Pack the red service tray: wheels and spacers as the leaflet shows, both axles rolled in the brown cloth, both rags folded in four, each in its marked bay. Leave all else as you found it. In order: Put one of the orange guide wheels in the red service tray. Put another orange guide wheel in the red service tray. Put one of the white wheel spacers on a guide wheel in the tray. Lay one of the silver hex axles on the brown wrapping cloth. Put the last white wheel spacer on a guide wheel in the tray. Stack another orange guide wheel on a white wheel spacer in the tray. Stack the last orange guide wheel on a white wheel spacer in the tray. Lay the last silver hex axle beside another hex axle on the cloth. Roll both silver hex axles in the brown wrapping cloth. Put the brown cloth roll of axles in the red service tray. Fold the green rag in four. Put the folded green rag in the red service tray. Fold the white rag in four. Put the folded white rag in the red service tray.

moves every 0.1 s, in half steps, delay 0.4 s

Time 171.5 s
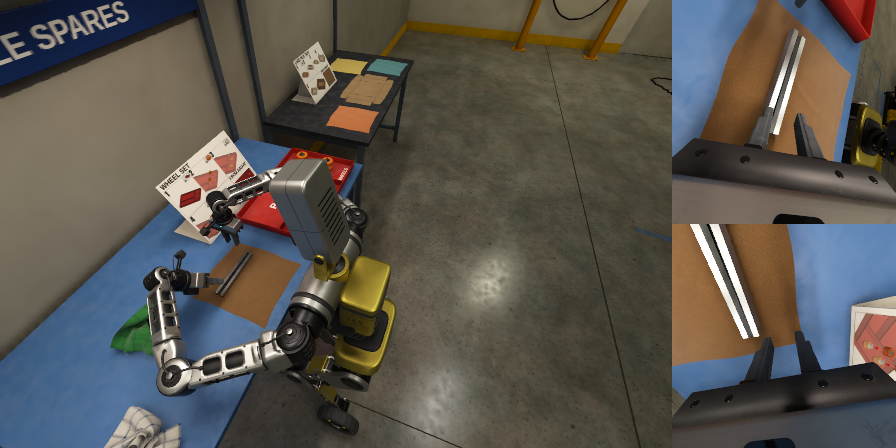C547 R399737442500600500407500536031e460684480 L395737398546578542589460476031e402707311

L466484488482508526500e502452519
L469482489484508525500e503456518
L471480489484506522500e503464518
L474480490485504519500e505468514
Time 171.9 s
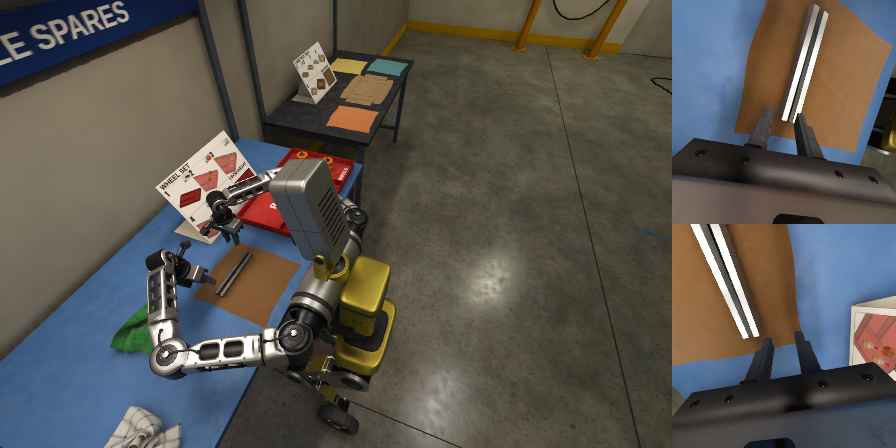C547 R399737442500600500407500536031e460683480 L388736397529593524593478469031e400695318

L476482488488504517500e504470512
L480484490490504513500e505476509
L484488492493502510500e503482508
L489490496493502508500e505486504
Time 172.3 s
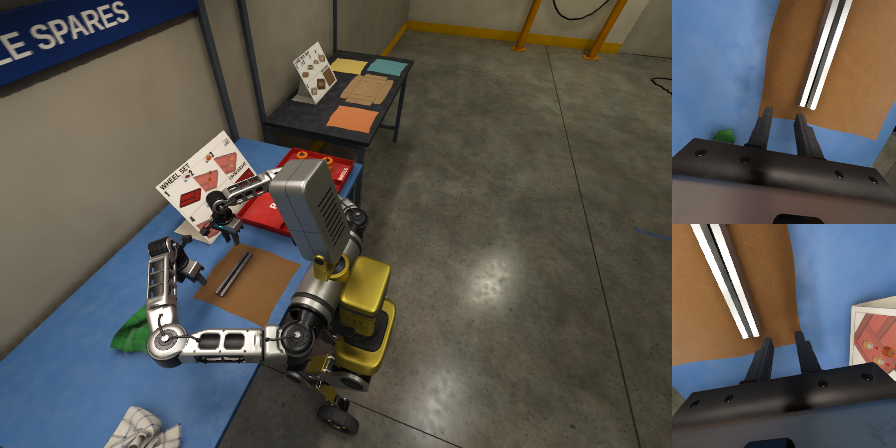C547 R399737442500600500407500536031e460683480 L381732394513599510594491466031e401686322

L495494496
L499496498498500501500
hold
L500500500
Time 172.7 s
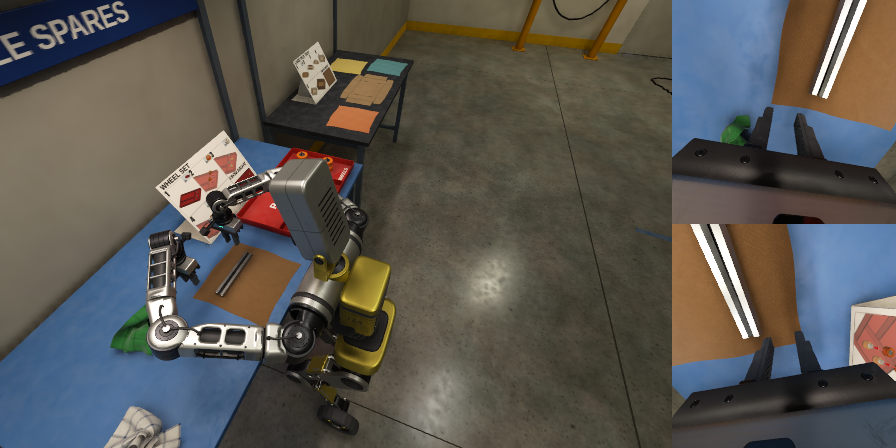C547 R399737442500600500407500536031e460683480 L377729392502600502593499464031e402680324

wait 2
R500504503 L498508501
R495510506 L498520504
R491518512 L499534508
R489524516 L499544511
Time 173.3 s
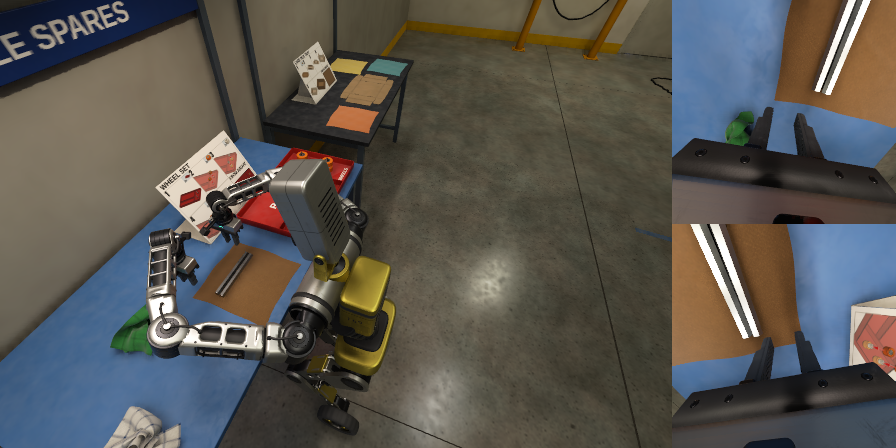C547 R399737442500600500407500536031e460684480 L376728392500600500593500464031e402679324

R488526517500502500500 L497550512
R489528516 L496552511
R493530510 L497550510501500502500
R496532505 L498550507
